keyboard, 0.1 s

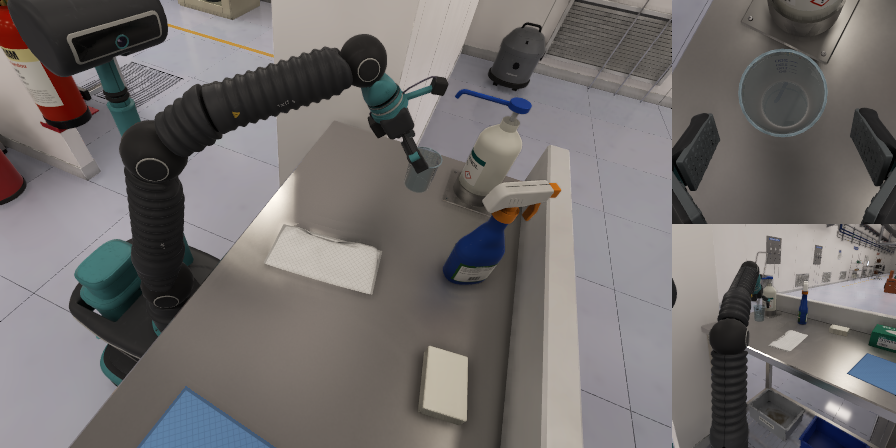R 208 438 587, 61 79 6, 10 0 -100, 96. Camera 1410, 7 76 65, 100 -9 0

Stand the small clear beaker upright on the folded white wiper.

> d6 f8 w1 x6
